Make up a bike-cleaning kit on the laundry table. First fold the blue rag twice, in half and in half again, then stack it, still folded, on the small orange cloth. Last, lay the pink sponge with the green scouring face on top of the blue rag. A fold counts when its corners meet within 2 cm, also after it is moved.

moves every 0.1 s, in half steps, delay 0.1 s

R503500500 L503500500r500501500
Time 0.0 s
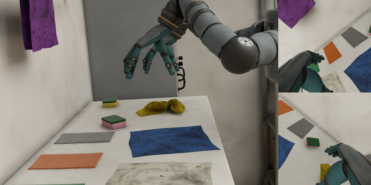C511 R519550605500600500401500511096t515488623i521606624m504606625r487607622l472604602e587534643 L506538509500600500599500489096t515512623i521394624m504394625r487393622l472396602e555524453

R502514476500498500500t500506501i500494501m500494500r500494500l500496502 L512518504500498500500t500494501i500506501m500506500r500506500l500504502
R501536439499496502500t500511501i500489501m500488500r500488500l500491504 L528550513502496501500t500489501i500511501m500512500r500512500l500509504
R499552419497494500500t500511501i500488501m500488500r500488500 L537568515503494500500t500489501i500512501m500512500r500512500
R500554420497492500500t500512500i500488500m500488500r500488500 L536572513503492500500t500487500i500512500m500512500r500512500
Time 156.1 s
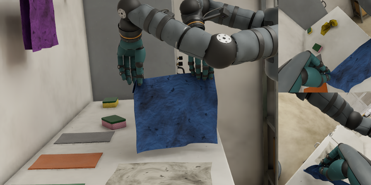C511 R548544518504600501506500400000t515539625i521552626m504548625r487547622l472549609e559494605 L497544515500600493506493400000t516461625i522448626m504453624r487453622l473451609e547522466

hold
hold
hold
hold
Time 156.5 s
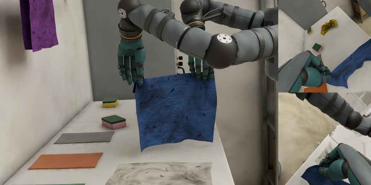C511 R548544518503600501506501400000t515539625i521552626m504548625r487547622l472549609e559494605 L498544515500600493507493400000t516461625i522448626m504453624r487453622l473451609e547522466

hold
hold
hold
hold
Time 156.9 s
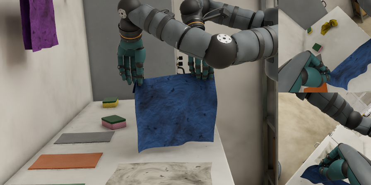C511 R548544518503600501506501400000t515539625i521552626m504548625r487547622l472549609e559494605 L498544515500600493507493400000t516461625i522448626m504453624r487453622l473451609e547522466

hold
hold
hold
hold
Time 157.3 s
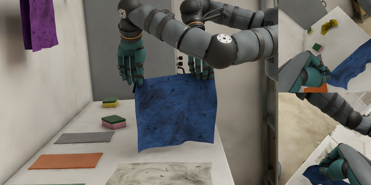C511 R548544518503600501506501400000t515539625i521552626m504548625r487547622l472549609e559494605 L498544515500600493507493400000t516461625i522448626m504453624r487453622l473451609e547522466

hold
hold
hold
hold
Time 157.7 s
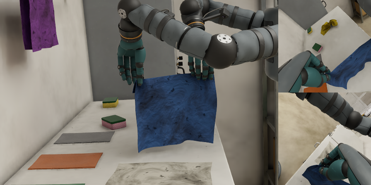C511 R548544518503600501506501400000t515539625i521552626m504548625r487547622l472549609e559494605 L498544515500600493507493400000t516461625i522448626m504453624r487453622l473451609e547522466

hold
hold
hold
hold
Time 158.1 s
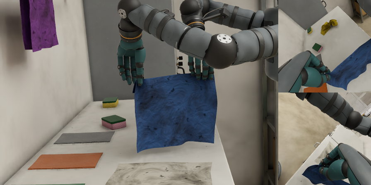C511 R548544518503600501506501400000t515539625i521552626m504548625r487547622l472549609e559494605 L498544515500600493507493400000t516461625i522448626m504453624r487453622l473451609e547522466

hold
hold
hold
hold
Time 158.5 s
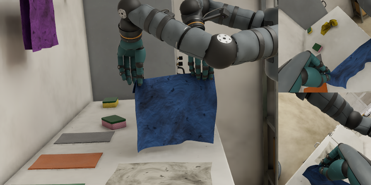C511 R548544518503600501506501400000t515539625i521552626m504548625r487547622l472549609e559494605 L498544515500600493507493400000t516461625i522448626m504453624r487453622l473451609e547522466

hold
hold
hold
hold
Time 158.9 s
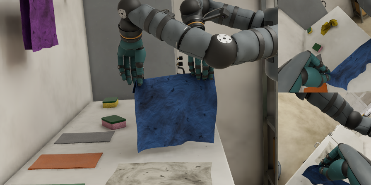C511 R548544518503600501506501400000t515539625i521552626m504548625r487547622l472549609e559494605 L498544515500600493507493400000t516461625i522448626m504453624r487453622l473451609e547522466

hold
hold
hold
hold
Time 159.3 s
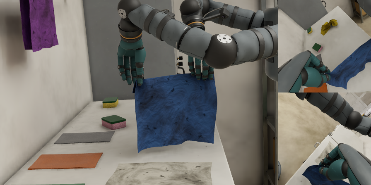C511 R548544518503600501506501400000t515539625i521552626m504548625r487547622l472549609e559494605 L498544515500600493507493400000t516461625i522448626m504453624r487453622l473451609e547522466

hold
hold
hold
hold
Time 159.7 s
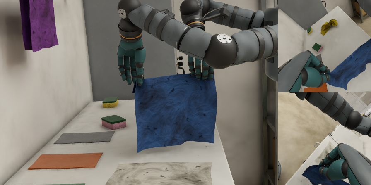C511 R548544518503600501506501400000t515539625i521552626m504548625r487547622l472549609e559494605 L498544515500600493507493400000t516461625i522448626m504453624r487453622l473451609e547522466

hold
hold
hold
hold
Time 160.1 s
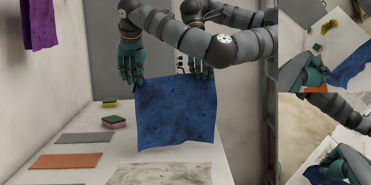C511 R548544518503600501506501400000t515539625i521552626m504548625r487547622l472549609e559494605 L498544515500600493507493400000t516461625i522448626m504453624r487453622l473451609e547522466

R500530516493502499500 L497530516493502499500
R495560532488502498500 L492562532487502500500
R495570545491500498500 L492572545487502500500
R498566547494500501500e509544543 L495564547490500500500
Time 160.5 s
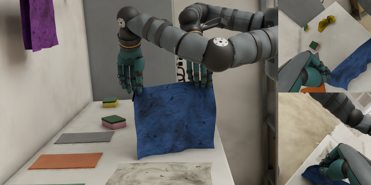C511 R546554523504600495505495400000t515539625i521552626m504549625r487547622l472549609e560502613 L496554521501599486505486401000t516461625i522447626m504453624r487453622l473451609e546526471

R502560551e515538545 L498558550494500501500
R503558557497500500500e519542549 L501556555496500502500
R502558561e522542546 L502554558
R504558562 L499554558
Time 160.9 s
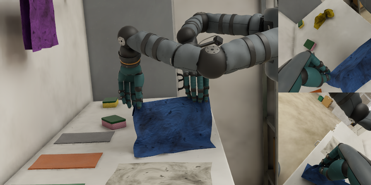C511 R546566533504600493505492400000t515539625i521552626m504549626r487547622l472549609e563508620 L495566531501598482506482402000t516461625i522447626m504453624r487453622l473451609e545529477

R502556561 L499554558503500503500
R502554561503500500500 L499552558505500504500e498516540
R501552562 L499550558507500503500
R500552564506500499500 L498546560510500503500
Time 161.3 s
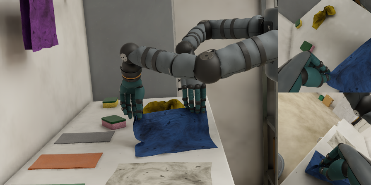C511 R545578547504600493505493400000t515539625i521552626m504549626r487547622l472549609e569516630 L495578544500599484506484401000t516461625i522447626m504453624r487453622l473451609e544534485

R502550571507500501500 L497546567514500501500
R501548575507500501500e530512527 L497544570519500502500
R502544558508500499500e517510514 L500540551517500504500
R502538532508500499500 L501536527514500501500
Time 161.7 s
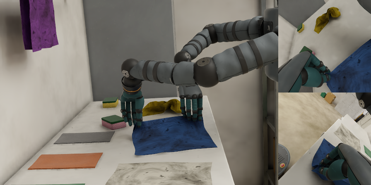C511 R544589564504600498505498400000t515539625i521552626m504549626r487546622l472549609e577521637 L494590561498600497506497400000t516461625i522447626m504453624r487453622l473451609e545540498

R502534510507500501500 L502532504511500499500
R505528497 L502524494508500499500
R504516495503500500500 L503514493
R504506498
